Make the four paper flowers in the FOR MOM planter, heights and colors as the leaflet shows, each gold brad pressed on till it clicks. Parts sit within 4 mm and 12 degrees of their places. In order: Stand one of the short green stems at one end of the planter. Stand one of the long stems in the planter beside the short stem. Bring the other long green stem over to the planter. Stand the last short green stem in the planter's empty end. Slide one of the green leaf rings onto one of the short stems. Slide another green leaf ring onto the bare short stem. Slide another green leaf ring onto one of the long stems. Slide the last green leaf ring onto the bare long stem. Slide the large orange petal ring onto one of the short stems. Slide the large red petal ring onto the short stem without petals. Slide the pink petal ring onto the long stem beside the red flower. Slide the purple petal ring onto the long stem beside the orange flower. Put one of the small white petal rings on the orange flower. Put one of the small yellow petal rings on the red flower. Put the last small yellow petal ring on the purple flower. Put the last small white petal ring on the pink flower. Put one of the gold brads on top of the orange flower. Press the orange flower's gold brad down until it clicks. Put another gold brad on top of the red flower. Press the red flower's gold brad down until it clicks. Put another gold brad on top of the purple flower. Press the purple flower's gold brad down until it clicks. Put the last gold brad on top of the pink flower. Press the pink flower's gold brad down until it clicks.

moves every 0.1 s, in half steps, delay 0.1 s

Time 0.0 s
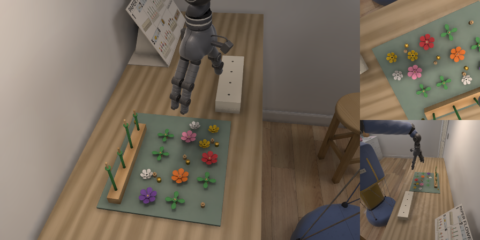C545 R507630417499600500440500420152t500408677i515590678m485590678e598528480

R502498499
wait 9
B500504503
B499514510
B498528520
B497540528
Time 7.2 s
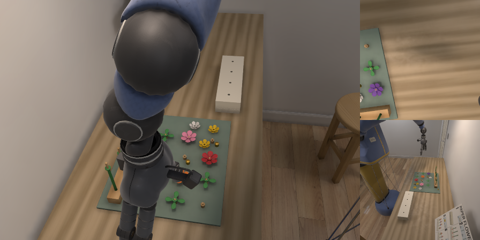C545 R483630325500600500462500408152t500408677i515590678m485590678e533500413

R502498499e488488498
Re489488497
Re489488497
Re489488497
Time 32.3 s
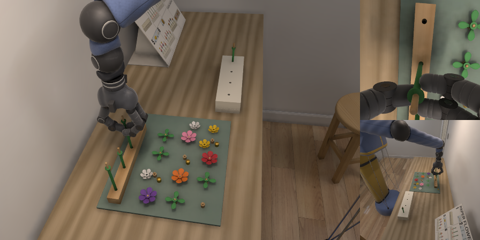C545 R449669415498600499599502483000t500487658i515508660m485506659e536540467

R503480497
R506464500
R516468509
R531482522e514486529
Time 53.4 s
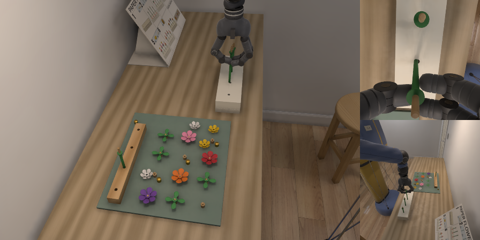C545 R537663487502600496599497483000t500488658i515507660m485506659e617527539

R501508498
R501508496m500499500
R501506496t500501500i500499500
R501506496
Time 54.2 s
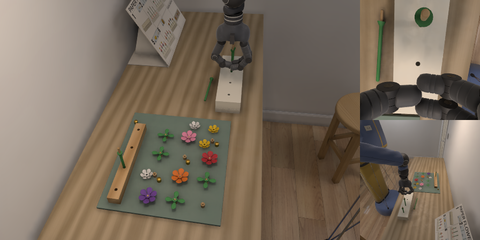C545 R537668487502600496599497483000t500490657i515505659m485505659e616530539

R503508497t500501500e496502499
R499506498
R501506498m500499500
R501504498t500500501i500500501m500500501
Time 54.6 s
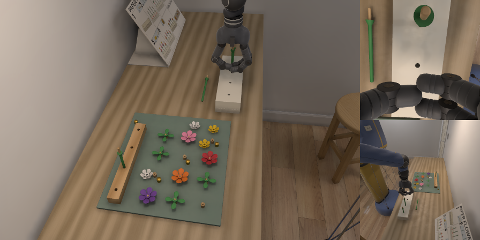C545 R537670487502600496599497483000t500491657i515505659m485505659e615530539

Rt500500501
Rt500501500i500499500m500499500
Rt500502499
Rm500499499
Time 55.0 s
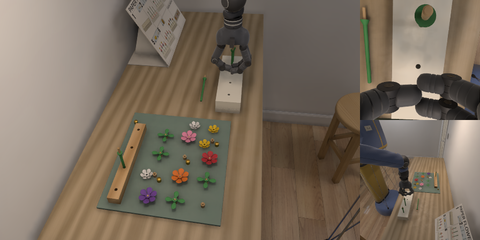C545 R537671487502600496599497483000t500490658i515506660m485506660e615531539

hold
Rt500500499i500500499m500500499
Rm500501500
Rm500499500
Rt500502500i500499500
Rt500499500i500501500m500501500
Rt500492502i500509501m500509501
Rt500484502i500512500m500515501
Rt500482502i500518500m500518500
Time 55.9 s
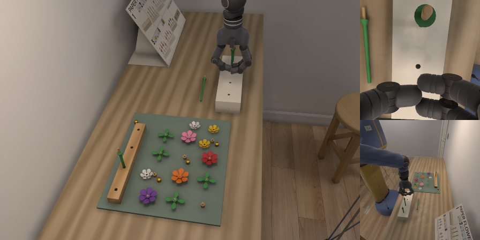C545 R537671487502600496599497483000t500489658i515507659m485507660e615531539

Rt500488501i500514500m500514500
Ri500510501
Rt500499499
hold
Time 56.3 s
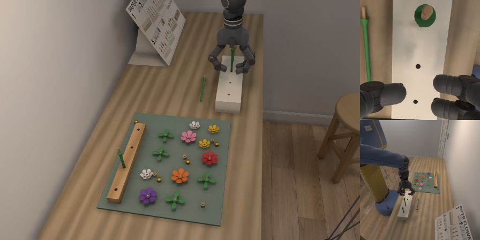C545 R537671487502600496599497483029t500473660i515524659m485524660e615531539

Rt500500499
hold
R498486491
R492468479
R478460456
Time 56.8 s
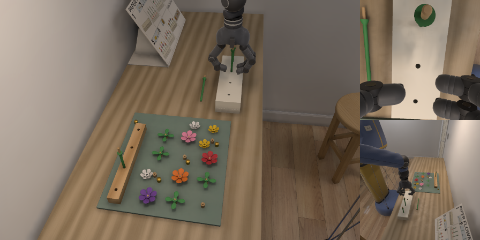C545 R537670487502600496599497483032t500472659i515527660m485526660e615530539

R461466430
R449478412e420496468
R445488404e412500461
R446494402502500501500e411506456
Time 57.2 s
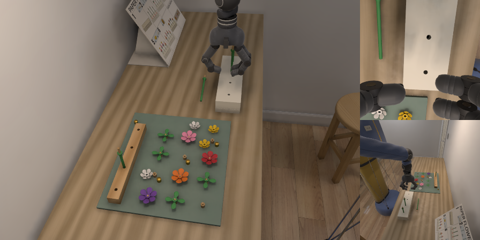C545 R529664473502600496599497483032t500472659i515527660m485526660e603528534

R447496405e412510453
R444496408e413510449
R440496409e415508443
R435498411501500502500
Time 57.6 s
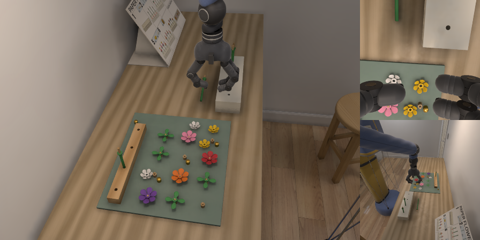C545 R518663455502600497599498483032t500472659i515527660m485526660e583529522

R429498416
R426500419502500501500
R423498423
R419500428501500502500
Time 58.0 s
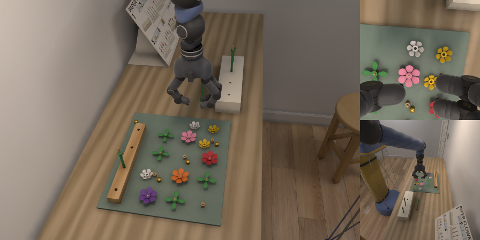C545 R501663433502600498599498483032t500472659i515527660m485526660e564532507

R416502431e433506424
R416502433501500502500e436506420
R413500436
R412502438501500502500
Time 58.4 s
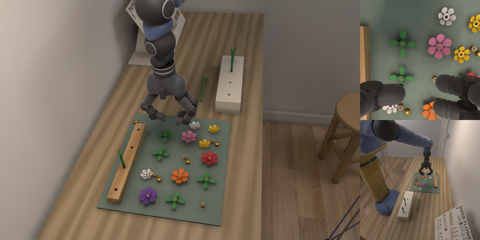C545 R484664420502600499599498483032t500472659i515527660m485526660e548533489

R410500439
R411502442
R411502442503500503500
R422502447
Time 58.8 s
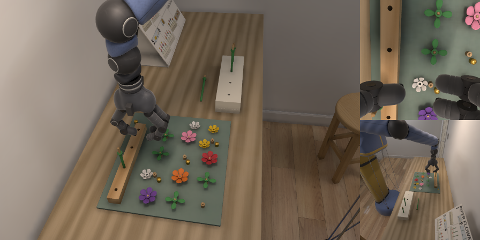C545 R461665405502600499599498483032t500472659i515527660m485526660e536536469

R439502459
R460500473
R479498485
R492498493
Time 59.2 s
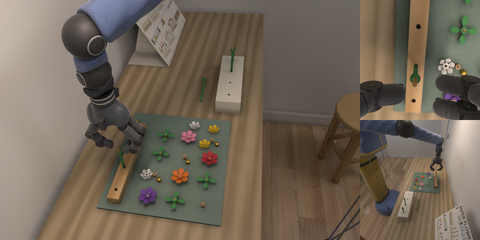C545 R447666396501600500599499483032t500472659i515527660m485526660e529539452

R497498497
R501498498499500502500
hold
hold
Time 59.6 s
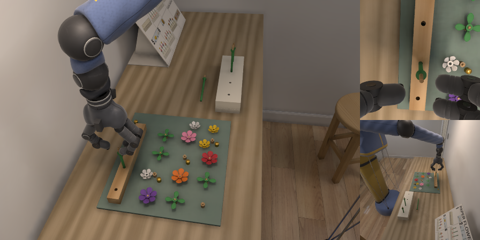C545 R446666395500600500599500483032t500472659i515527660m485526660e529539451

R501516496t500505500i500495500m500495500
R503534497499500502500
R504546495499500504500t500505500i500495500m500495500e498532491
R503550497t500503500i500495500m500495500e503532490
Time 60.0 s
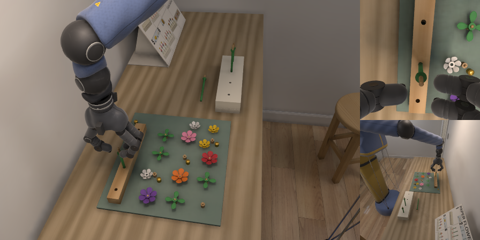C545 R446670395500600500599500483025t500475659i515523660m485523660e529542451

R503544497499498502500t500502500i500495500m500495500
R502534499t500503500i500495500m500495500
R501520496499500502500t500503500i500495500m500495500
R501508496t500504500i500495500m500495500
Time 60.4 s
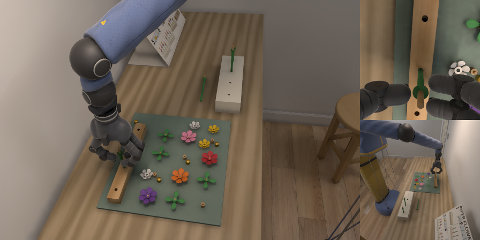C545 R446680395499600499599501484017t500478659i515518660m485518660e529547449

R501500498t500504500i500495500m500495500
Rt500504500i500495500m500495500
Rt500504500i500495500m500495500
Rt500505500i500495500m500495500
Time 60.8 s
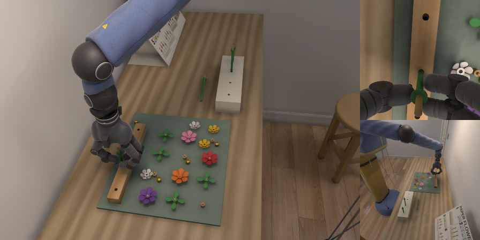C545 R446682395498600499599502484006t500483659i515512660m485512660e529548450

Rt500505500i500496500
R502498499t500500499i500499499m500500499
Rt500501498i500498498m500499499
Ri500497498m500499499
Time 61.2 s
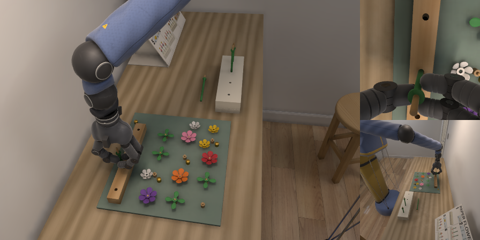C545 R446682395498600499599502484000t500487659i515509661m485507660e529548450

R501492496t500503498m500498499
R501486496
R502480499i500497499
R502480499
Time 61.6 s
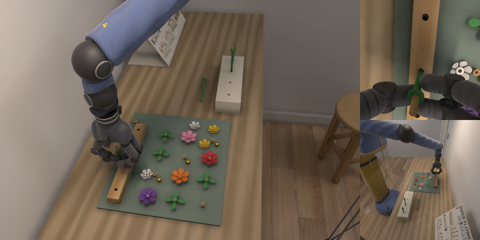C545 R446681395498600499599502484000t500486658i515509660m485507659e529548450

R501486498
hold
hold
hold
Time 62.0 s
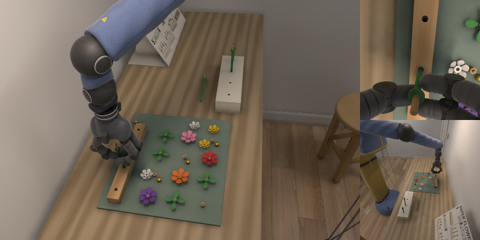C545 R446678395498600499599502484000t500487658i515509660m485506659e530546451

hold
R503478497
R504462499
R516468509
R534482521
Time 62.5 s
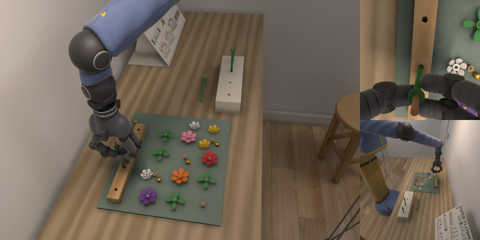C545 R446675395498600499599502483000t500487658i515509660m485506659e530544452

R554486535
R574486547
R584486554e539486585
R585486557501500498500e541480579
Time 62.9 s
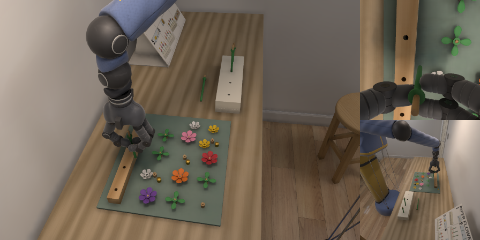C545 R457671403497600499599503484000t500487658i515509660m485506659e536540467

R585486557502500499500
R583488556
R585490559
R584490561502500499500t500502499i500496498
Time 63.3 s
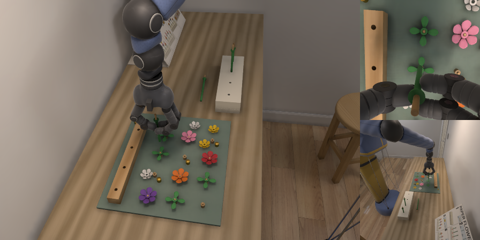C545 R476669416497600500599503484000t500487658i515509660m485506659e546536486

R582492560
R582494562e558492565
R581494564e562490565
R579494563502500499500e565490563
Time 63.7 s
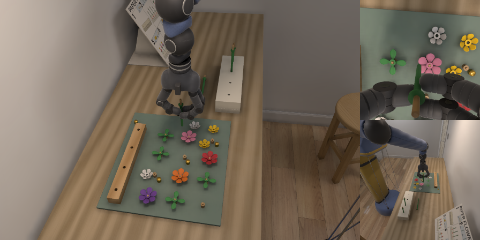C545 R492667429496600501599504484000t500487658i515508660m485506659e560533503

R579496563e568494560
R579500563e573494562
R574496566
R578504567502500499500
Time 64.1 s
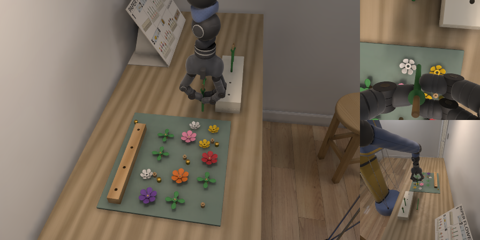C545 R512666446496600502599504484000t500487658i515508660m485506659e575530517

R574498568
R571502563
R558502551e568500537
R542500534e546494526
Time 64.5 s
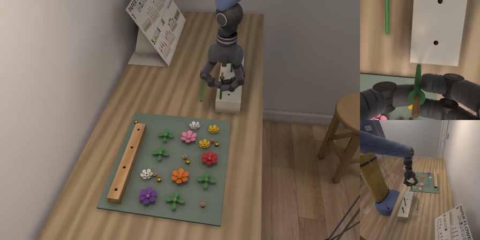C545 R528668461496600503599504484000t500487658i515508660m485506659e594530529

R524498518
R512498508
R505498504
hold
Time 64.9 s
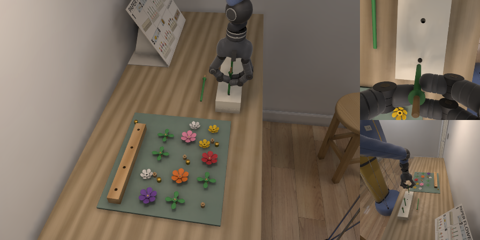C545 R534668467497600503599504484000t500487658i515508660m485506659e601529533

hold
hold
R500496500498500499500
R499498504496500499500
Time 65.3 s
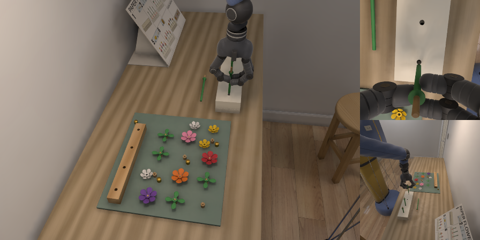C545 R535668467497600503599503484000t500487658i515508660m485506659e601530533

R500498506494500498500
R500500506494500498500
R501500504494500498500
R499502502497500497500
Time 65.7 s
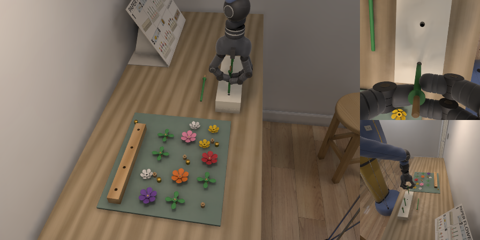C545 R534669469498600499599501484000t500487658i515508660m485506659e604530534

R500504500
R501506498498500499500
R503508497
R502508499
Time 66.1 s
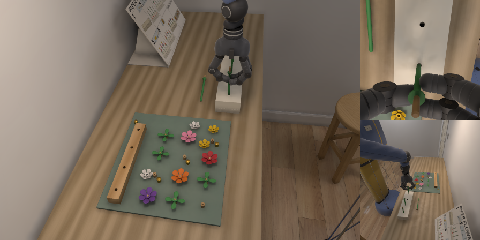C545 R534670470500600497599500483000t500487658i515508660m485506659e604531534

R501506498
R499506496
R501508496
R501508498
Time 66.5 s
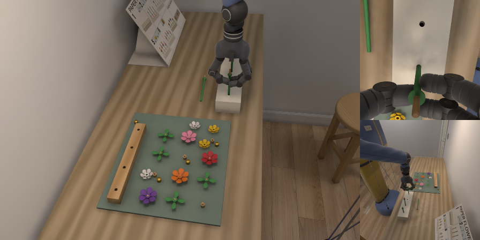C545 R534673470500600497599500484000t500487658i515508660m485506659e604532534

R501506498
R501506496
R501508496
R503508497
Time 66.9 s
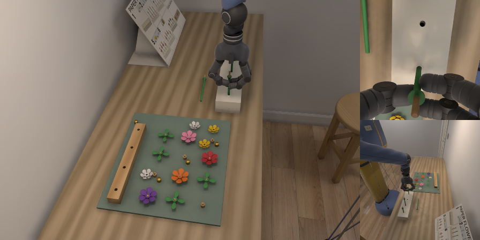C545 R534675470500600497599500483000t500487658i515508660m485506659e604534534

R502506499
R501506498
R501508496
R501508496
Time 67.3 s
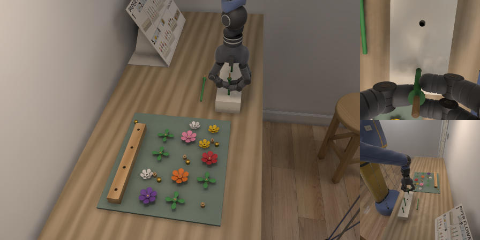C545 R534677470500600497599500483000t500487658i515508660m485506659e603535534

R501506498
R501506498
R501504498
R501502498
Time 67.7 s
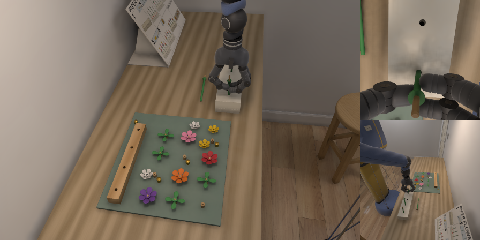C545 R534679470500600497599500484000t500487658i515508660m485506659e603537534

Rt500502500i500496497
R501496498
hold
hold
hold
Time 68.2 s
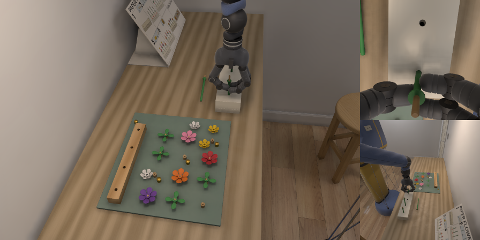C545 R534679470500600497599500483000t500487659i515508660m485506659e603537534

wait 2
Rt500501500i500498499
Rt500500499i500499500
Rt500498500i500502500m500502500
Rt500497500i500503500m500503500
R501498496t500496500i500504499m500505500
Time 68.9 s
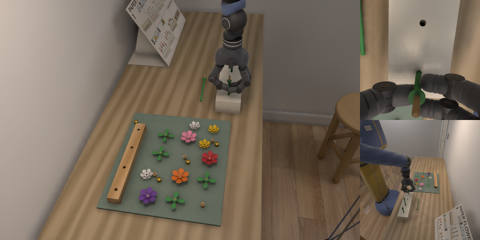C545 R534679470500600497599500483000t500486659i515510660m485507659e603537534

Rt500492500i500509500m500511501
Rt500489501i500513500m500515501
Rt500492500m500513501
hold
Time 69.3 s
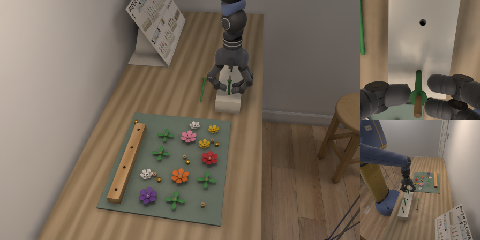C545 R534679470500600497599500483020t500476659i515520660m485519659e603537534

hold
hold
hold
R501484498
R501464498
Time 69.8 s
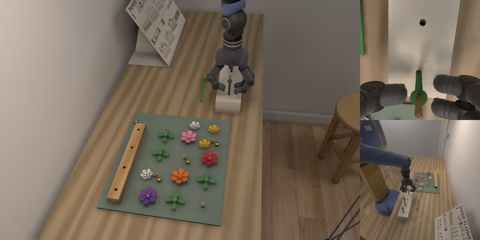C545 R534679470500600497599500483028t500474659i515524660m485524660e603537534

R501440498
R503418497
R499418502
R490438512
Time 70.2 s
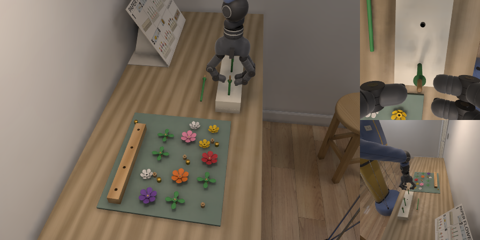C545 R534667470499600497599500483028t500474659i515524660m485524660e606531535

R475468528502500494500e487474494
R459498546502500492500
R446516561505498491500
R443524571505498491500
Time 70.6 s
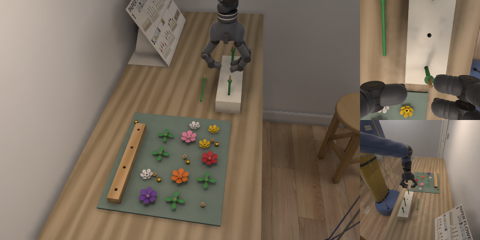C545 R529660476502600497599498483028t500474659i515524660m485524660e605525535

R443528571505498491500
R446536567505498489500e438516469
R453550559505500491500e437524466
R463566547504500495500
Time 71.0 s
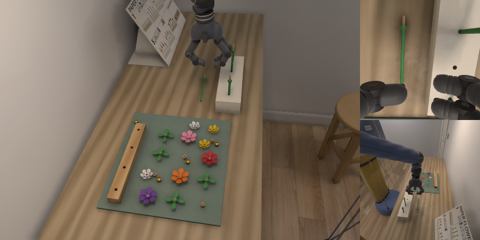C545 R516667493510599500598490485028t500474659i515524660m485524660e594528529

R478580533
R493588517
R503576505
R505554497
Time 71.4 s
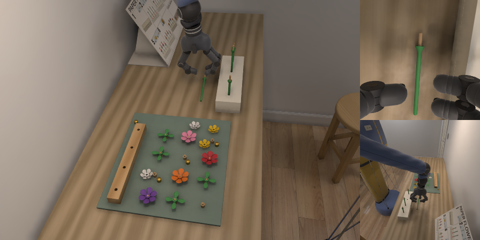C545 R510684501514599500598486485028t500474659i515524660m485524660e585538524

R504528495
hold
R501498496
hold
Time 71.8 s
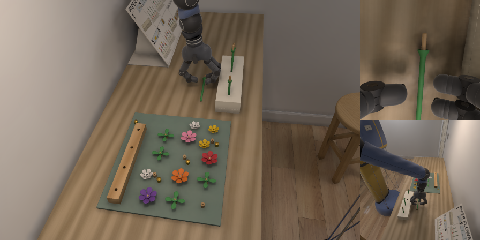C545 R511693501513599501598487485028t500474659i515524660m485524660e584543523

hold
R507514498t500507500i500495500m500495500
R511530497
R509534498
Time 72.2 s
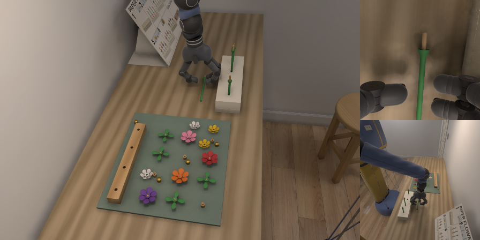C545 R511694501513599501598488485026t500475659i515523660m485523660e584544523

R502526499t500503500i500495500m500495500e490518491
R505518497t500502500i500495500m500496500
Rt500502500m500496501
Rt500503500i500495500m500496500
